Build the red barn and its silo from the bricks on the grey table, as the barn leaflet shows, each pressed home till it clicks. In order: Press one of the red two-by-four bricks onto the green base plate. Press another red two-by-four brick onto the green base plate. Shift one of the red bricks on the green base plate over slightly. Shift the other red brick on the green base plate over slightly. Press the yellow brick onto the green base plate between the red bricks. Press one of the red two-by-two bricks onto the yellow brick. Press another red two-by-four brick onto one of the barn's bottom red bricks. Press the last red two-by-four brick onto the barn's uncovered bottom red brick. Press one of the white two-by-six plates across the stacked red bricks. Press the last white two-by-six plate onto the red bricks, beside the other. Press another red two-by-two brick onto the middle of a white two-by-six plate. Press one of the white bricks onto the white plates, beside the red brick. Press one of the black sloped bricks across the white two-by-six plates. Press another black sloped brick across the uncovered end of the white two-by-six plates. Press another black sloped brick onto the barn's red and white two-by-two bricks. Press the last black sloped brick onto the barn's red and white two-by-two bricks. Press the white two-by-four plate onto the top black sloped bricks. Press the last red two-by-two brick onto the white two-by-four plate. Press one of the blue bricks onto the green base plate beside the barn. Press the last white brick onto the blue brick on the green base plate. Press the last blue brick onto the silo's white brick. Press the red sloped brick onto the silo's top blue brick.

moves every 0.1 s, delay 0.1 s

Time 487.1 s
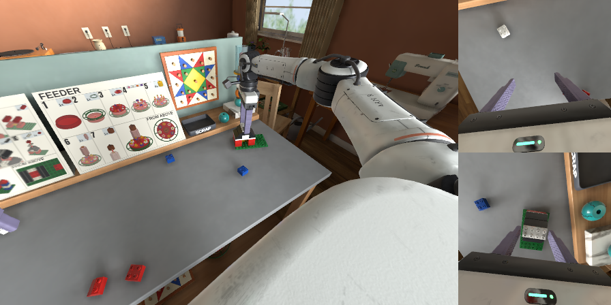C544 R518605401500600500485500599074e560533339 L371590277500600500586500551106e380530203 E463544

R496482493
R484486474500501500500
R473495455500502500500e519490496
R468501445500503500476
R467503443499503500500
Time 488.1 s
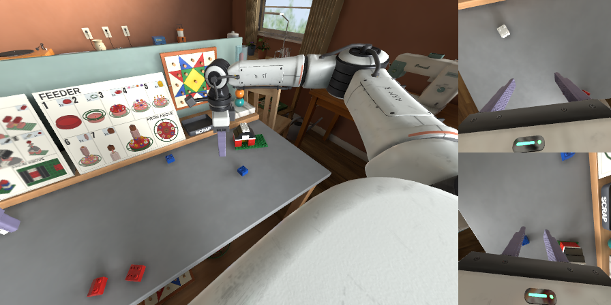C543 R492602357500600501492499600050e565527338 L371590277500600500586500551106e380530203 E463544

R466507443499503501500
R467507443499503500500
R466508443499503500500
R467509444499503500500
R467509444499503501500
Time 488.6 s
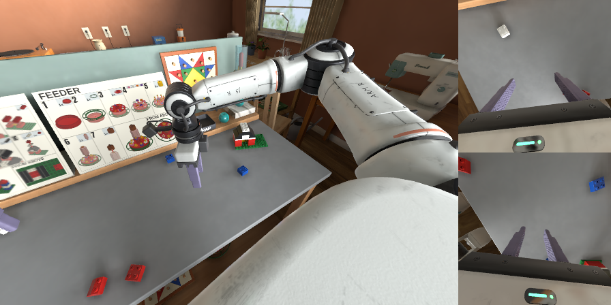C543 R474606326501600501497499600050e549525339 L371590277500600500586500551106e380530203 E463544

R467509444499503501500e454499492
R467509444
R467510444500502500500
R467511444500503500500
R468512445499503501500
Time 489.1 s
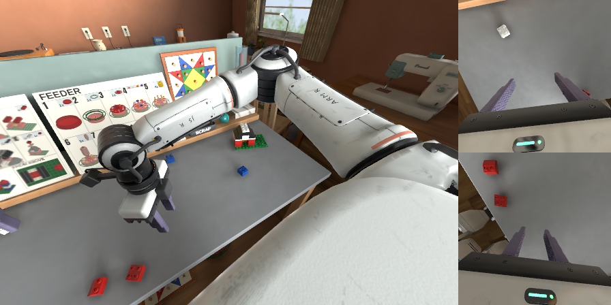C544 R456611295501600501502499600050e522526333 L371590277500600500586500551106e380530203 E463544

R470512449499503501500
R473512455
R481512467500501501500
R488511480500501501500
R494507492
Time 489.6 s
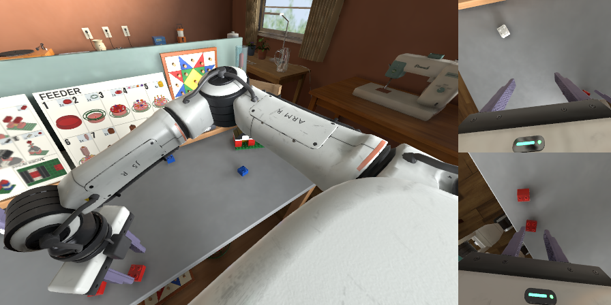C543 R443618272501600501506499600050e499532319 L371590277500600500586500551106e380530203 E463544

R498502498
hold
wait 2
R500501500
R500507499500499500500
R500513498
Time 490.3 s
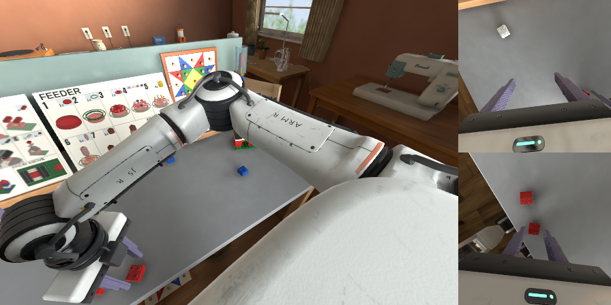C543 R442619270500600500506500600050e497533317 L371590277500600500586500551106e380530203 E463544

R499514499500499500500
R499512500
R500509500
R501506500500500500460
R500503500500500500460
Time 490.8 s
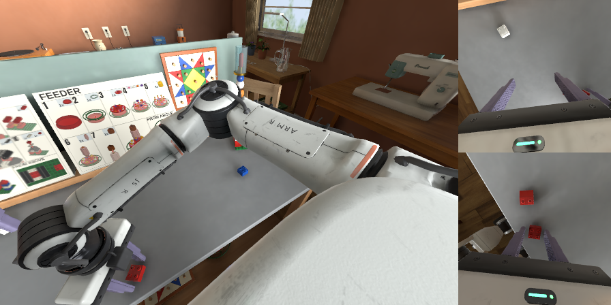C544 R442626270500600500505500600050e496536316 L371590277500600500586500551106e380530203 E463544

R500501500500500500460
hold
R500500500500500500469
hold
R500497501
R501482501
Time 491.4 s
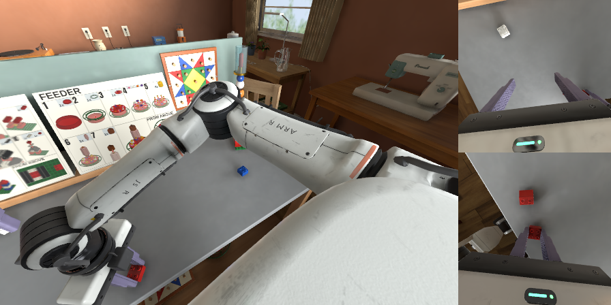C543 R442626270500600500505500600031e496537316 L371590277500600500586500551106e380530203 E463544

R504467506500502500500
R515468527500508500500e525476520
R527478547500514500500
R533485555499516499500
R533487554499516499500
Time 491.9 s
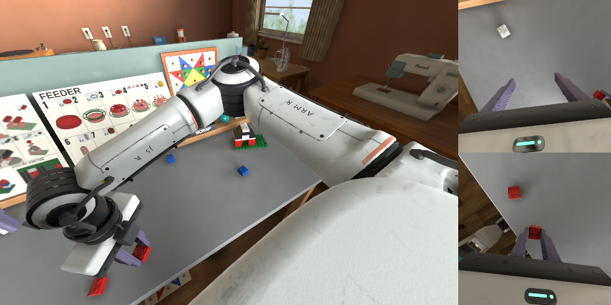C543 R448613281499600500516500599031e507528325 L371590277500600500586500551106e380530203 E463544

R531488553500516499500
R531489553501516499500
R531490553501516499500
R532491553500516499500
R532491554500516499500
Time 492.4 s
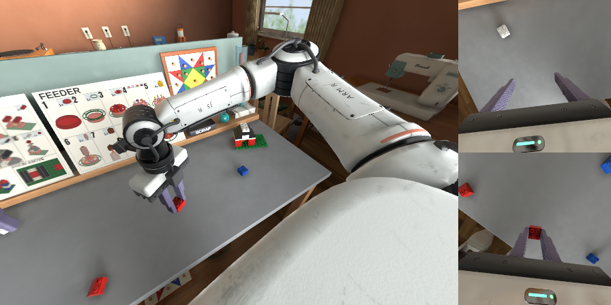C544 R465607310499600500545500589031e534525336 L371590277500600500586500551106e380530203 E463544

R531491554501516500500e541495503
R531491553501516500500
R531491553501516499500
R531492553500516499500
R531493554500516500500
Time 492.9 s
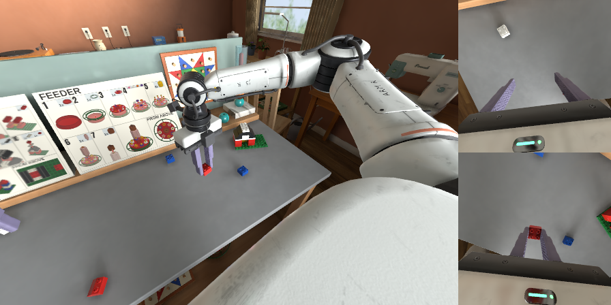C543 R482602339500600500570500572031e557524338 L371590277500600500586500551106e380530203 E463544

R531493554501516500500
R532493554501516499500
R531493554501516499500e510500498
R531495553501516500500e505498499
R531495553501516500500
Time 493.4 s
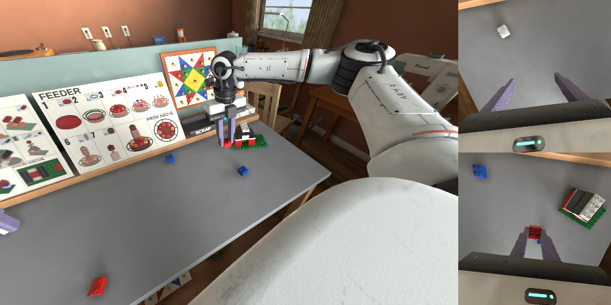C543 R499598368500600499588500547031e567526337 L371590277500600500586500551106e380530203 E463544

R531496553501516500500
R528498550501514499500
R525500544501513499500
R518503532501510499500
R511506521501506500500
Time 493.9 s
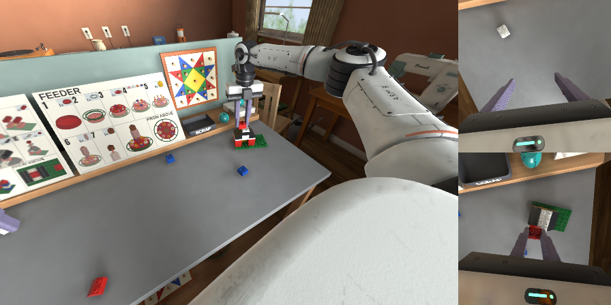C544 R515597396500600499598501521031e563527338 L371590277500600500586500551106e380530203 E463544

R505507510
R501505503
R499504500
hold
hold
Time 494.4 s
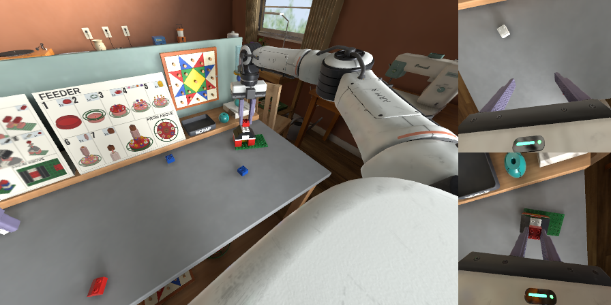C543 R518599401500600500599500515031e560529339 L371590277500600500586500551106e380530203 E463544

hold
R500501500
R499503501
R500503501500501499500
R500502500
R500503500500500500500
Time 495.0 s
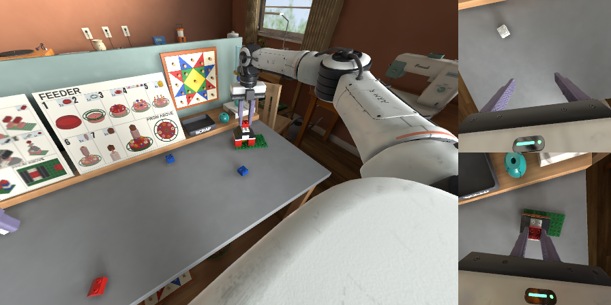C544 R518600401500600500599500515031e559529339 L371590277500600500586500551106e380530203 E463544

R500505500
R500507500
R500509500
R500513500
R500515500
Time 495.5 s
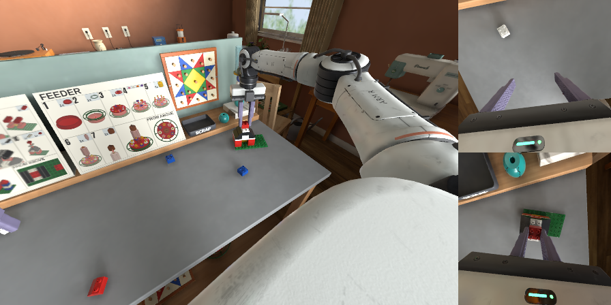C543 R518602402500600500599500515031e559530339 L371590277500600500586500551106e380531203 E463544

hold
R500514500
hold
hold
R500507500
R500501500500500500511
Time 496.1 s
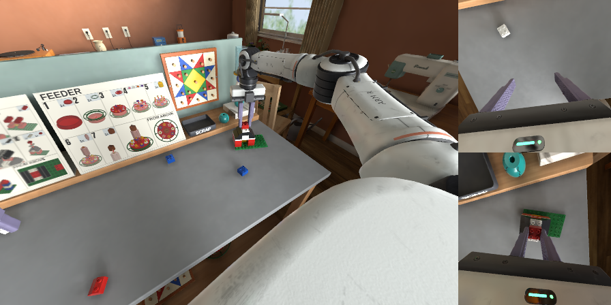C543 R518602402500600500599500515031e559531340 L371590277500600500586500551106e380531203 E463544

R500500500
hold
hold
hold
hold
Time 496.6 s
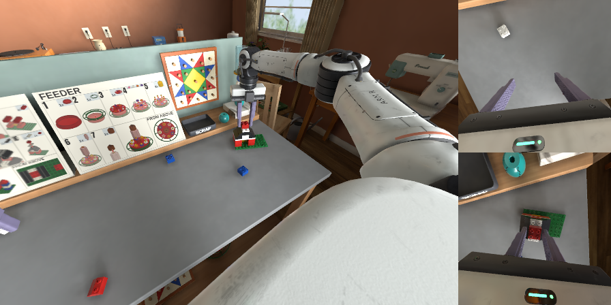C544 R518602402500600500599500515042e560530339 L371590277500600500586500551106e380530203 E463544

R500497499
R500486498
R500478494500498500500
R498487478500492500500
R497502461500487500500
R497512453499485500508
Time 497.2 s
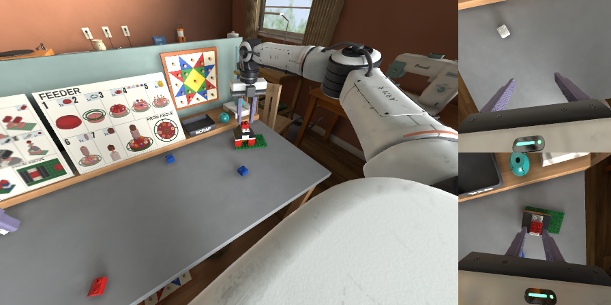C543 R518596397500600501598500520042e565527338 L371590277500600500586500551106e380530203 E463544

R496518450499485500500e529500492
R495523448499484500500e525502492
R495525447499483500500e521506493
R496527451499484500500e518510494
R496528458499487500500e512509496
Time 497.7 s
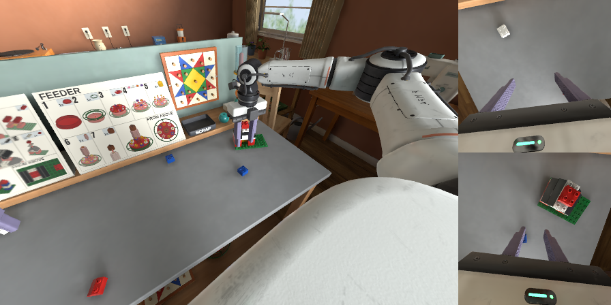C543 R516606370500600501588499548050e581528334 L371590277500600500586500551106e380530203 E463544

R497526466499490500500
R498522478499493500500
R499516489
R500508495499499501500
hold
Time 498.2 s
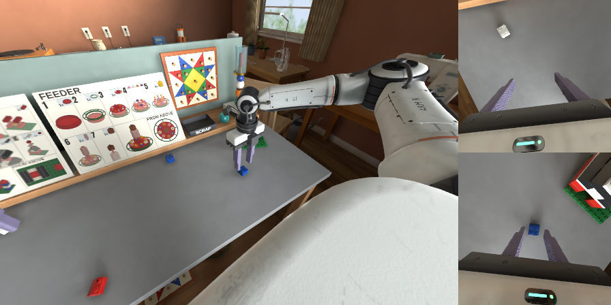C543 R514618355500600500579499562050e584532333 L371590277500600500586500551106e380530203 E463544

R500500500
hold
hold
R500507500
R501513500
R501514500
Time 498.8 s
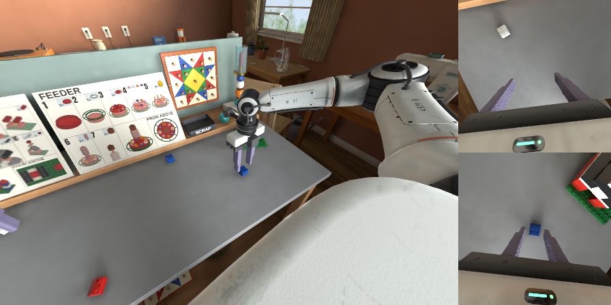C543 R514620354500600500579500562050e584533333 L371590277500600500586500551106e380530203 E463544

R500512500
R500509499
R500506500500500500460
R500503500500500500460
R500501500500500500460
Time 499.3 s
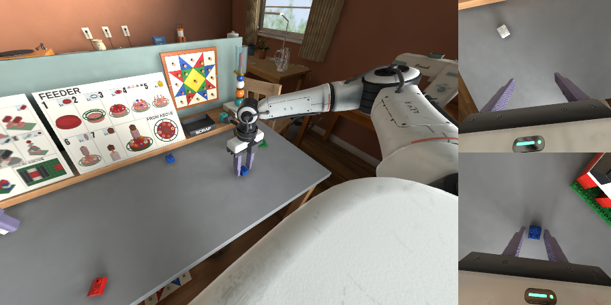C544 R515626354500600500579500562050e583535333 L371590277500600500586500551106e380530203 E463544

R500500500500500500460
R500500500500500500490
R500500500500500500490
R500497500500500500490
R501480502500501500500
R503461507500502500500
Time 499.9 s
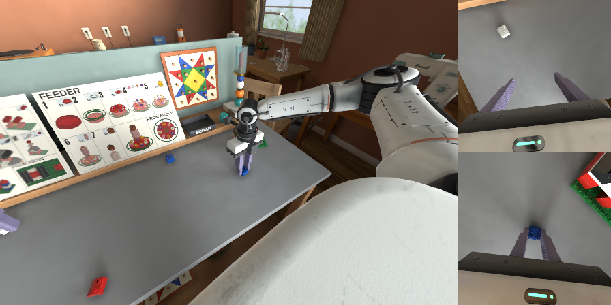C544 R515626354500600500579500562031e583535333 L371590277500600500586500551106e380530203 E463544

R513458524500507500500
R524465543500513499500e506489496
R529472553500515499500
R529477555500515499500
R530483556501516500500
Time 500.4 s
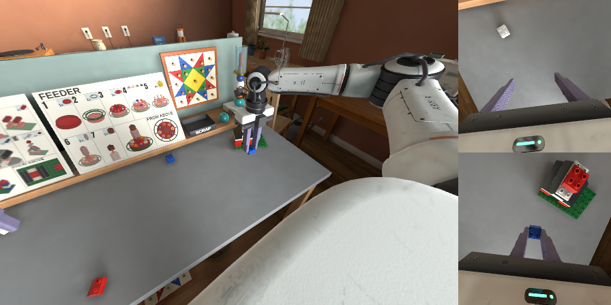C544 R523607370500600500588501548031e587530331 L371590277500600500586500551106e380530203 E463544

R530490556501516500500
R530500555501516499500
R527511552501515499500
R520529538501511499500
R511543521502506499500
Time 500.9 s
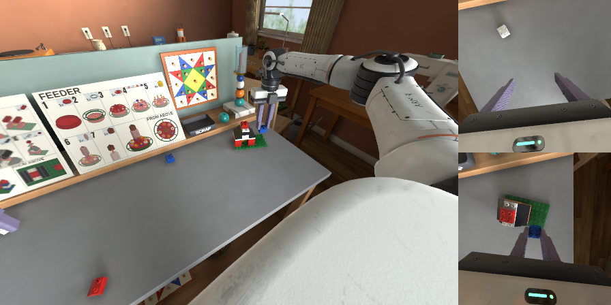C543 R539603400499600499598501520031e577531335 L371590277500600500586500551106e380530203 E463544

R504541509
R501531503
R499518500
R500510500
R500504500
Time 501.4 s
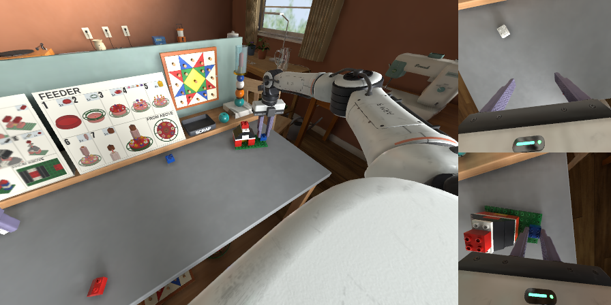C544 R542620405500600500599500515031e571538337 L371590277500600500586500551106e380530203 E463544

R500503500
hold
hold
R500484500
R500469500e503482499
R500477500e501487500
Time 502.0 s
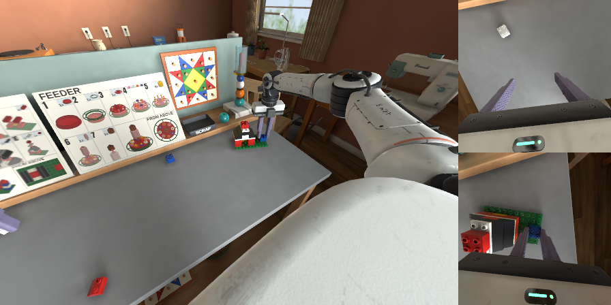C544 R542619405500600500599500515031e571538337 L371590277500600500586500551106e380530202 E463544

R500498499
R500513500
R500517501
R499513500
R499508500
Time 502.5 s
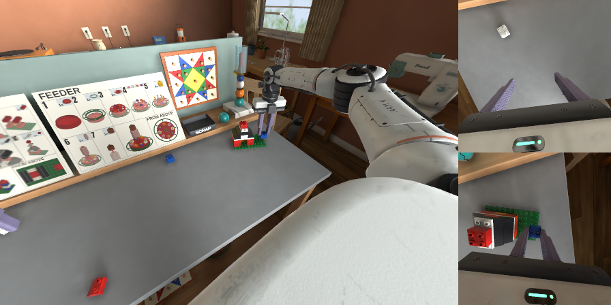C544 R542617405500600500599500515031e571536337 L371590277500600500586500551106e380530203 E463544

R500504500
R500502500
hold
hold
hold
R498501501499499500500
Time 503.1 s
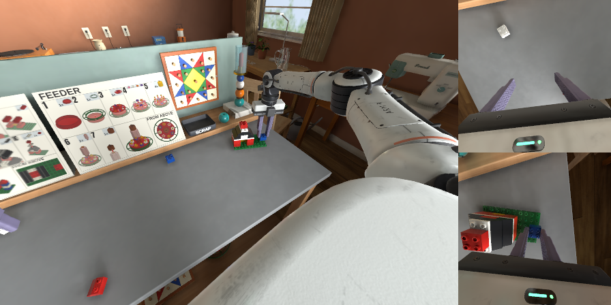C543 R541620405500600500599500515031e571537337 L371590277500600500586500551106e380530203 E463544

R495501501499498500500
hold
R499501500
R500502500
R500503500
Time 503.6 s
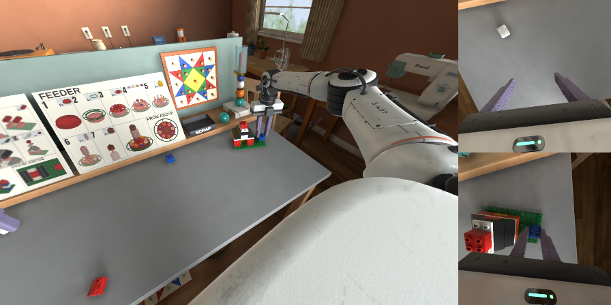C543 R540620406500600500599500517031e569538338 L371590277500600500586500551106e380530203 E463544

R500503500
R500504500
R500506500
R500509500
R500513500
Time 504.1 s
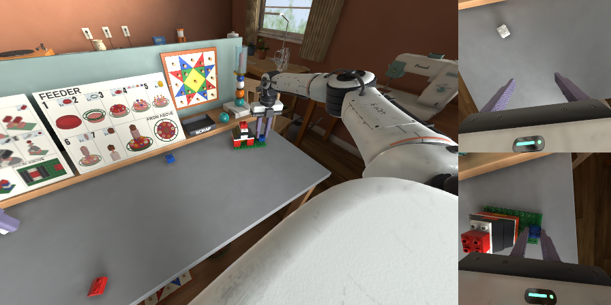C543 R540621406500600500599500517031e568539338 L371590277500600500586500551106e380530203 E463544

R500514500
R500514500
hold
hold
R500507500
R500501500500500500511
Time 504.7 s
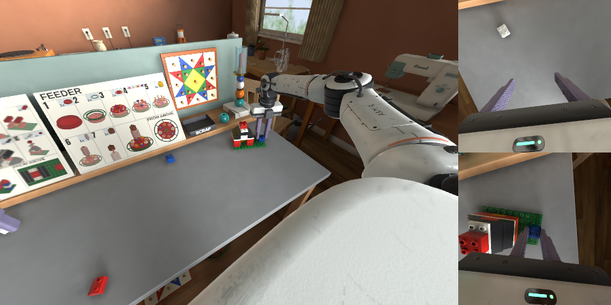C543 R540622407500600500599500517031e568539339 L371590277500600500586500551106e380531203 E463544

R500500500
hold
hold
hold
hold
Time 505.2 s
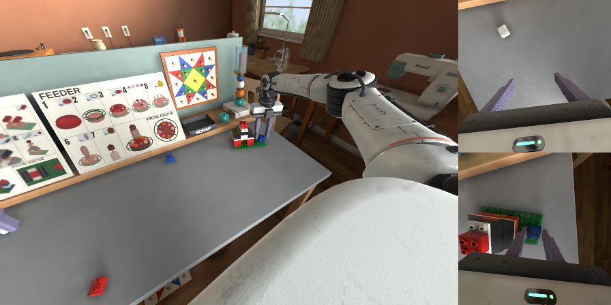C543 R540622406500600500599500517042e569539338 L371590277500600500586500551106e380530203 E463544

R500496500
R500480500
R500464500
R500465498
R502476494500499500500
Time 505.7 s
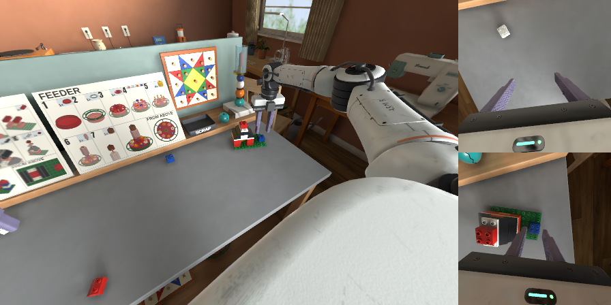C543 R540612406499600500599500517042e570535338 L371590277500600500586500551106e380530203 E463544

R506492479499497500500
R509503463499495500500
R511508455500494500500
R510509454500494500508
R510512455499495500500
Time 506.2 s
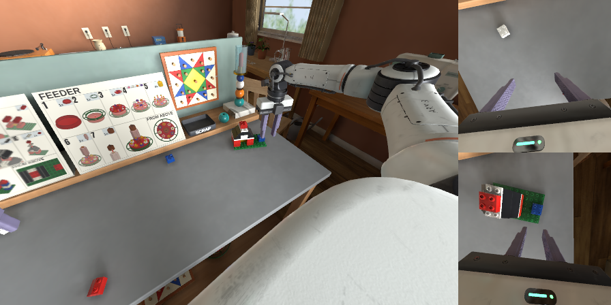C543 R544610390500600501597500524042e587533331 L371590277500600500586500551106e380530203 E463544

R510514456499495500500
R508513465499495500500
R505509476
R502505487499499500500
hold
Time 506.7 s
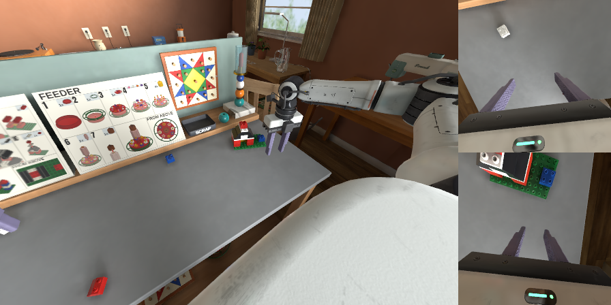C543 R548616371500600501595500531050e602536321 L371590277500600500586500551106e380530203 E463544

hold
hold
hold
hold
B500500501
B500500506
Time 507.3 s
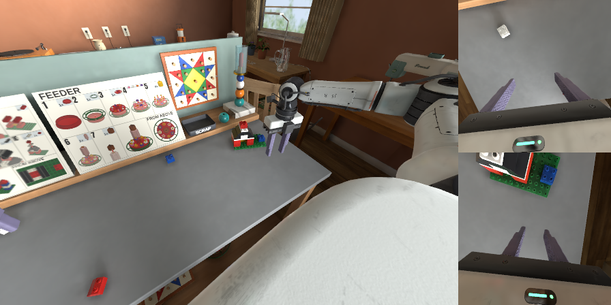C543 R548616371500600500595500532050e603536321 L371590277500600500586500551106e380530203 E463544

B500500513
B500500520
B500500527
L499500499 B500500534
R499500500 B500500541
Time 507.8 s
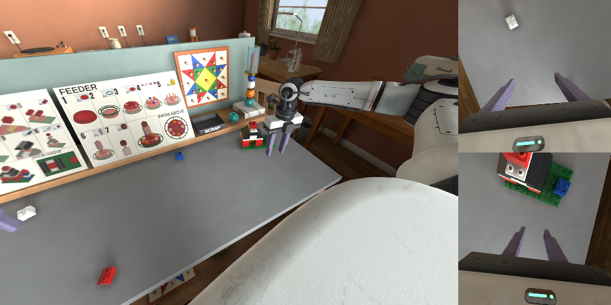C544 R548616371500600500595500532050e604536319 L371590277500600500586500551106e380530204 E463544

R499500500500499500500 B500500547
B500500553
B500500558
R499500500 L500500499 B500500563
B500500568
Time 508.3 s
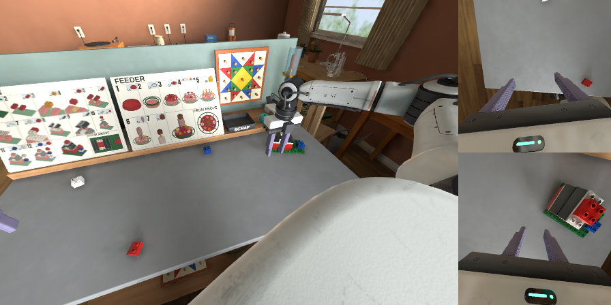C544 R548616371500600500595500532050e605536319 L370590276500600500586500551106e380530205 E463544

B500500572
B500500575
B500500578
B500500580
B500500582
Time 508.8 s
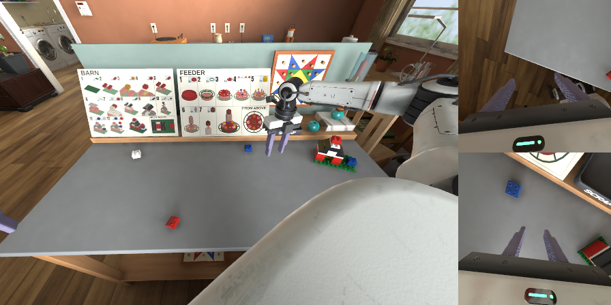C544 R548616371500600500595500532050e606536318 L370590276500600500586500551106e380530206 E463544

L500500499 B500500583
B500500584
B500500584
B500500583
B500500581
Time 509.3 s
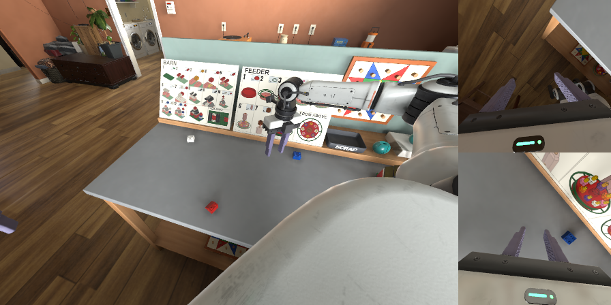C544 R548616371500600500595500532050e606536318 L370590276500600500586500551106e380530206 E463544

B500500579
B500500577
B500500574
B500500570
L500500501 B500500565
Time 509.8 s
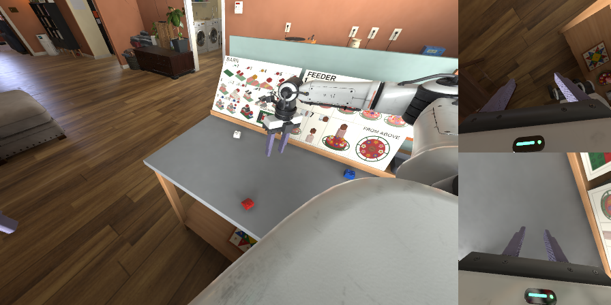C544 R548616371500600500595500532050e605536319 L370590276500600500586500551106e380530205 E463544

B500500560
B500500555
B500500550
B500500544
R501500500 B500500537
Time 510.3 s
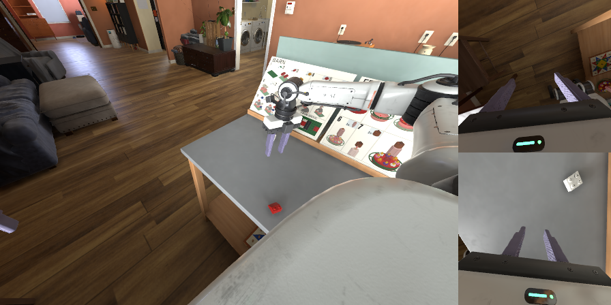C543 R548616371500600500595500532050e604536320 L370590276500600500586500551106e380530204 E463544

L501500501 B500500530
B500500524
B500500517
R501500500 L500500501 B500500509
hold
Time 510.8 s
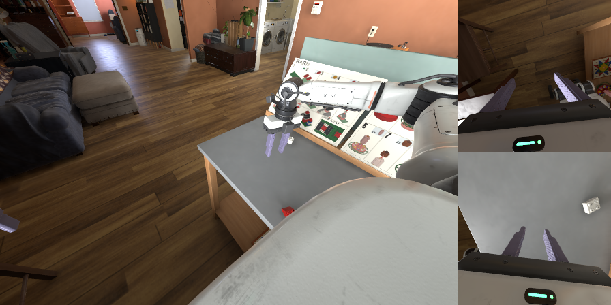C543 R548616371500600500595500532050e603536321 L371590277500600500586500551106e380530203 E463544

R501500500
hold
hold
R511499513500493500500
R523498527500486500500
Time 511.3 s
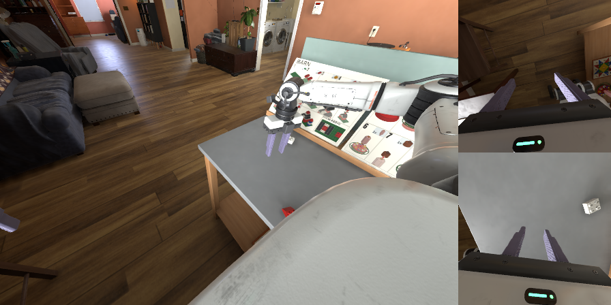C543 R549616371500600500594500534050e603536321 L371590277500600500586500551106e380530203 E463544

R531497536500482500500
R534498539500480500500
R535499541500478499500
R534500541501478499500
R531503537501481500500
